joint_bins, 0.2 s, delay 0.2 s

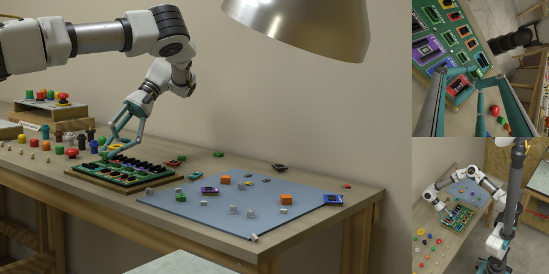R joints 105 22 -127 73 -39 97 97, 436 -69 49, -72 3 -69, -33 86 38, 41, tips 0 -17 199, -38 -22 123, -17 11 200. Torso joints 281. Base. Camera -448 -1244 418, 72 66 -22, 67 -74 2

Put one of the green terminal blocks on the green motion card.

128 128 128 128 128 128 128 39 128 128 128 128 128 128 128 128 128 128 128 128 128
